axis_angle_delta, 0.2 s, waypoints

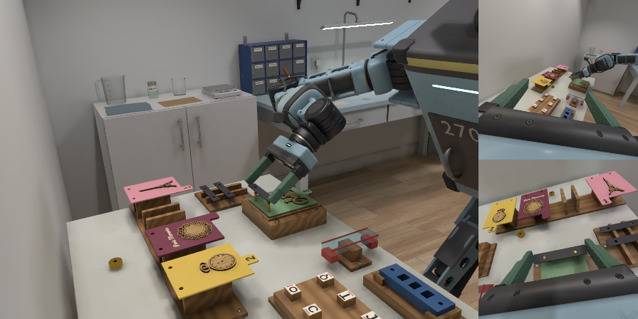R 533 -193 89, 79 1 -62, 1 -100 0, 99. L 433 292 285, 47 -87 -13, -88 -45 -17, 110. Base. Camera 890 516 451, -37 -86 -35, -91 42 -6

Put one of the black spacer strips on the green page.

right position: 0.0 0.0 -0.4; rotation: -0.49 0.72 0.49 0.2; gripper: 8.9
base: 0.0 0.0 0.0
